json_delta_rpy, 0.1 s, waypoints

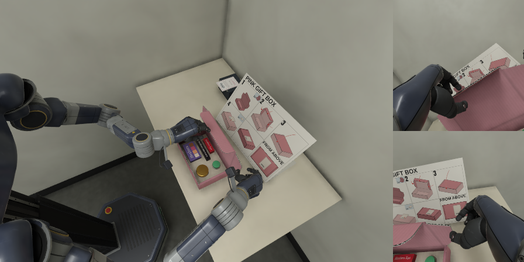R 651 -186 1053, 23 67 -71, 95 -32 0, 14, tips 15 27 124, 15 67 125, 6 44 74, -10 40 66, -21 39 60. L 581 2 1094, 70 -1 -71, -71 1 -70, 15, tips 15 -25 125, 15 -67 125, 6 -44 74, -9 -40 66, -21 -40 59. Base. Camera 380 -356 1779, 22 48 -85, 90 -44 -1

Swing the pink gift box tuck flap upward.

{"right": {"position": {"x": -0.3, "y": 0.1, "z": 0.0}, "rotation": {"roll": -0.2, "pitch": -0.2, "yaw": 0.3}, "thumb": {"thumb_x": 0.0, "thumb_y": -0.2, "thumb_z": -0.2}, "index": {"index_x": -0.5, "index_y": -0.6, "index_z": 0.4}, "middle": {"middle_x": 0.0, "middle_y": -0.1, "middle_z": 0.0}, "ring": {"ring_x": -0.1, "ring_y": 0.0, "ring_z": 0.0}, "little": {"little_x": 0.2, "little_y": -0.1, "little_z": 0.1}}, "left": {"position": {"x": -2.7, "y": 3.3, "z": 16.1}, "rotation": {"roll": 0.2, "pitch": 0.5, "yaw": 0.1}, "thumb": {"thumb_x": 0.1, "thumb_y": -0.9, "thumb_z": -0.1}, "index": {"index_x": -0.5, "index_y": -2.3, "index_z": 0.2}, "middle": {"middle_x": -0.1, "middle_y": 0.1, "middle_z": -0.2}, "ring": {"ring_x": 0.0, "ring_y": 0.0, "ring_z": 0.1}, "little": {"little_x": 0.2, "little_y": 0.0, "little_z": -0.3}}, "base": {"forward": 0.3, "left": 0.3, "turn_left": 0.0}}
